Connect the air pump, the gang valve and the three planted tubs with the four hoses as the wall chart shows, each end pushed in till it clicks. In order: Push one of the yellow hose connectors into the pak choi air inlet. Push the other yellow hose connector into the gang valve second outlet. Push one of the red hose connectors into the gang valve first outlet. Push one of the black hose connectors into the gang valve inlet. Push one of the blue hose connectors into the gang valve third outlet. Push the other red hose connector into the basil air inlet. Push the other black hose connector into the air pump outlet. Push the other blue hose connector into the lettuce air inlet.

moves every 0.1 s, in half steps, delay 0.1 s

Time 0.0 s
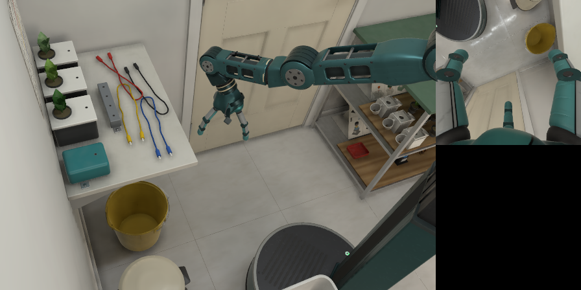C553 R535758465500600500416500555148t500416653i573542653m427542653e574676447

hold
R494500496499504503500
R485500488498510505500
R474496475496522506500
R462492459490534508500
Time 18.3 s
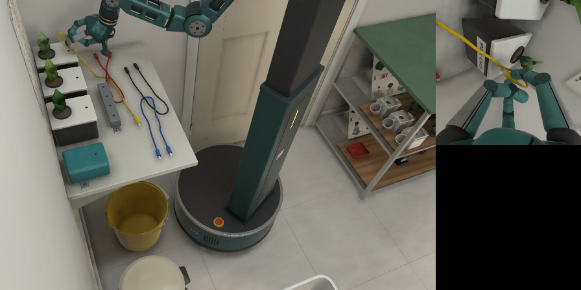C553 R405734522417555496445417498018t500527616i512507650m489506650e508703525

hold
hold
hold
R502508499501500508500
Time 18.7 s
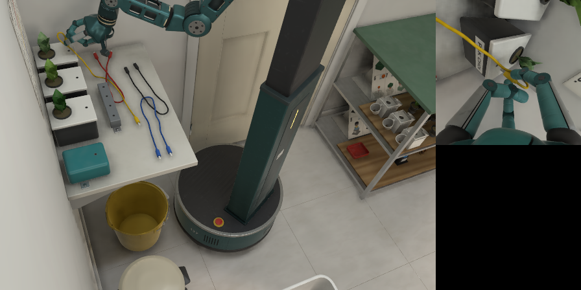C553 R404734522416555495445416497018t500527616i512507650m489506650e507702525

R502514499503500514500
R502512499502500510500
R500508500
R500510500
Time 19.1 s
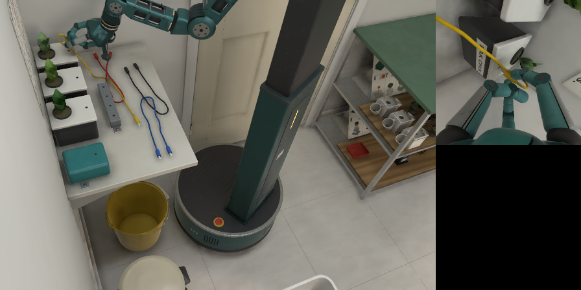C553 R404736522413549496451413496018t500526616i512507650m489506650e511704525

R498510501
R498510501
R500510500
hold
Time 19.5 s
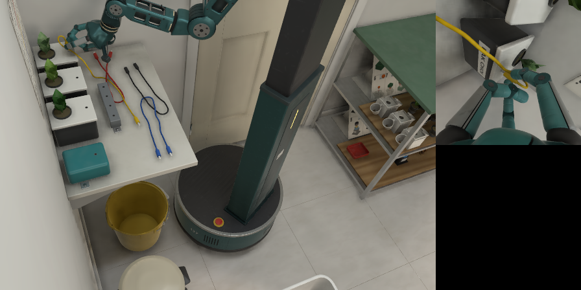C553 R404738522413549496451413496018t500527616i512507650m489506650e511704525

hold
hold
R498510501
R497514499
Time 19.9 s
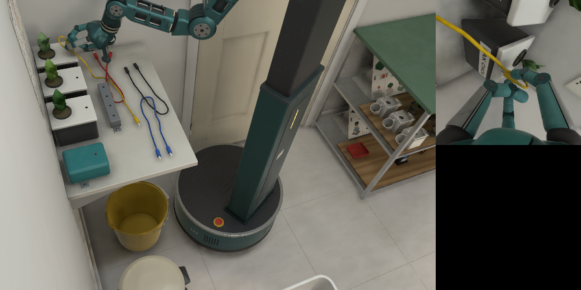C553 R404739522413549496451413496018t500526616i512507650m489506650e511704525

R500514500
R500516500
R500520500
R500520500
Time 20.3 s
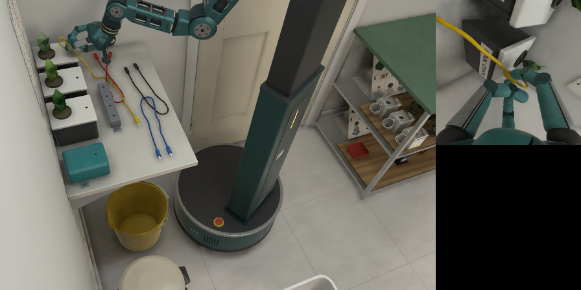C553 R404740522412548496452412496018t500527616i512507650m490506649e511704525

R500522500
R498520501
R500518500
hold
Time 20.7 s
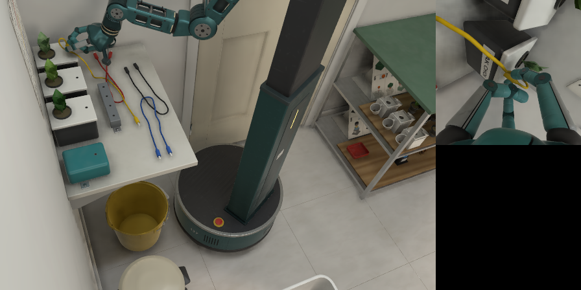C553 R404741522412548496453412496018t500526616i512507650m490506649e511705525

hold
R498506501
R500498500
R497498499
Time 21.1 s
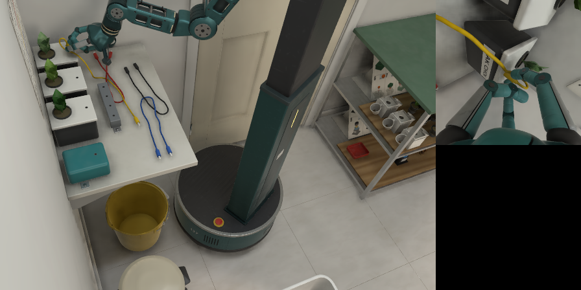C553 R404740522413548496452412496018t500527616i512507650m490506649e511705525

hold
hold
Ri499500498m500500498
Ri509505499m491505499
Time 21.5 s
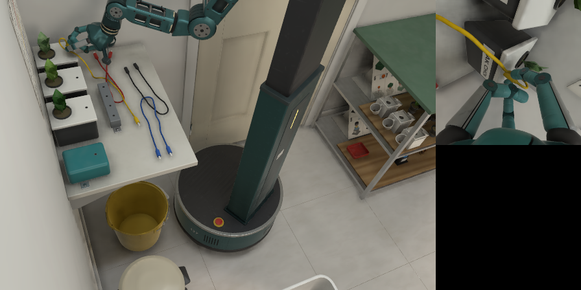C553 R404740522413549496451413496018t500527616i512507650m490506649e511705525

Ri509505498
Rt500500498i509505498m491505498
Rt500500497i505503501m493504501
Rt500500498i501500503m498501503
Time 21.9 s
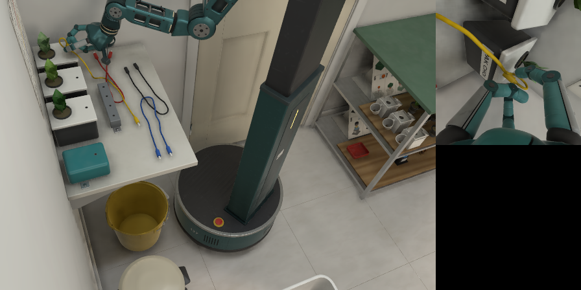C553 R404740522413549496451413496032t500526615i521512648m481511647e511704525

Ri497499504m502499504
Rt500500501m503498504
Rm502499502
Rt500500502
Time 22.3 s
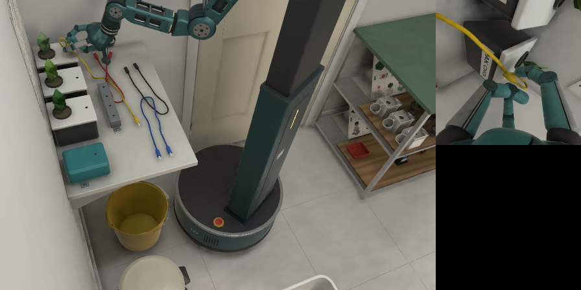C553 R404740522413549496451413496031t500527614i520511652m480511652e511704525

hold
hold
R509496501
R517492500
R530486502
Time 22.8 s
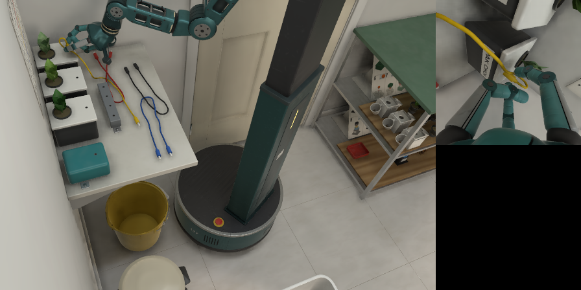C553 R405740522413549496451413496031t500527616i519511652m481511652e512705525

R543480501
R549470501498502501500
R549462499494504502500
R538456495486506503500
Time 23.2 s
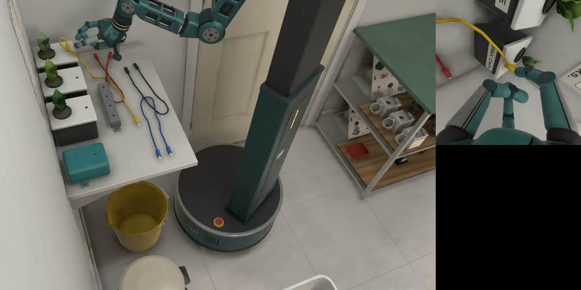C553 R414734522413549496451413498031t500527616i519511652m481511652e519708525

R529454485475512503500
R518460472462516501500
R509470461452518496500
R508486450448518487500
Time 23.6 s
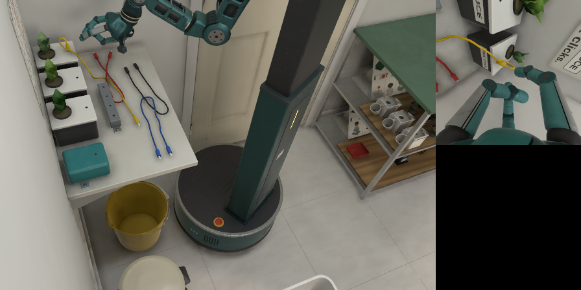C553 R420725518412547494453415522031t500527616i519511652m481511652e523709525

R509502443449516478500
R515520441453512470500
R521534441455510463500
R528542441459508457500
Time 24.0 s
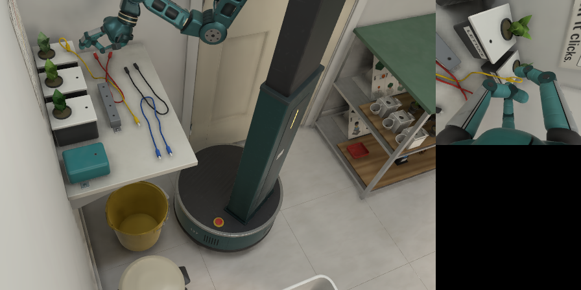C553 R423727505421559485444439556031t500527616i519511652m481511652e520708525

R532546442465506455500
R537548444470506451500
R541550449473506448500
R547550453474506446500
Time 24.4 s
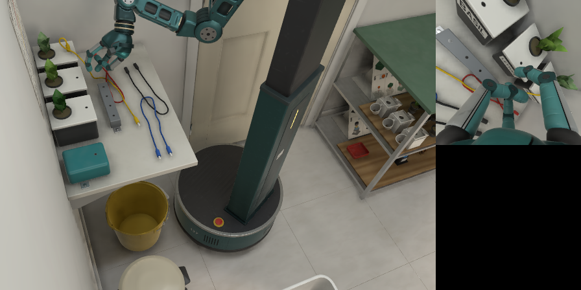C553 R432738492445578471433479571031t500527616i519511652m481511652e516707524

R548548457478504444500
R551546460480504445500
R553542464484504444500
R554538468486504443500
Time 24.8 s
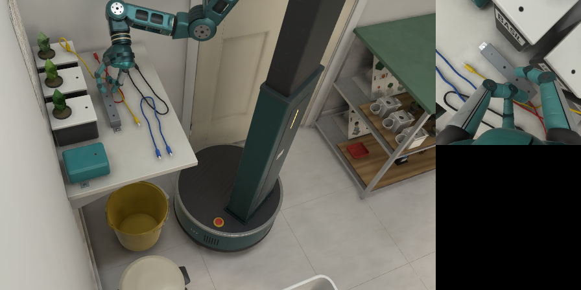C553 R444749482479589459435519574031t500527616i519511652m481511652e511704523

R552532473488504443500
R548524479491502446500
R543516482494502453500
R532510488496502465500
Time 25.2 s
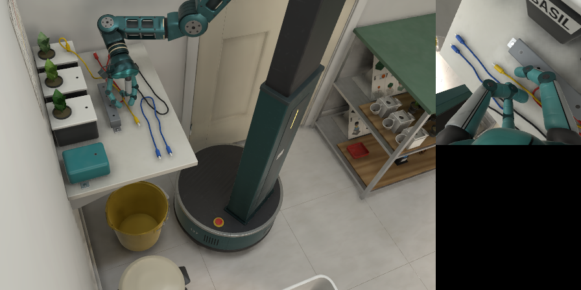C553 R456755476516587453451548573031t500526616i519511652m481511652e504700522

R521506494496502478500
R510502498498500490500
hold
hold
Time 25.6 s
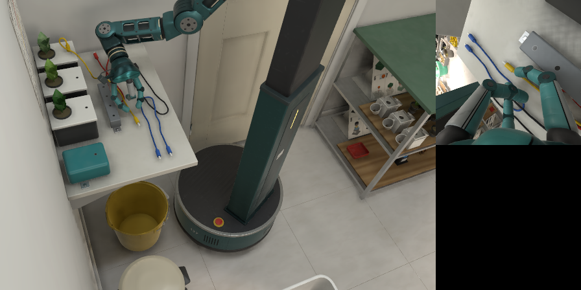C553 R460756475528583451460556572031t500527616i519511652m481511652e500698521

hold
R510512486
R518522474
R515524477
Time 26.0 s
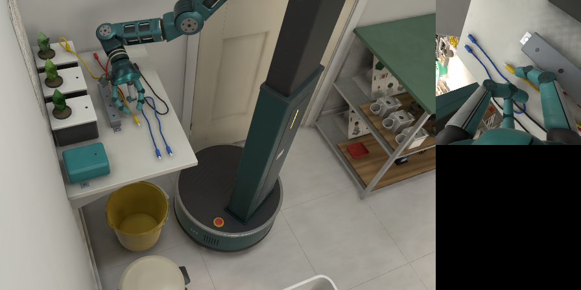C553 R462758473528583451460556572031t500527616i519511652m481511652e500698521

R508522487
R504520494
R502518499
R500514500i500500501
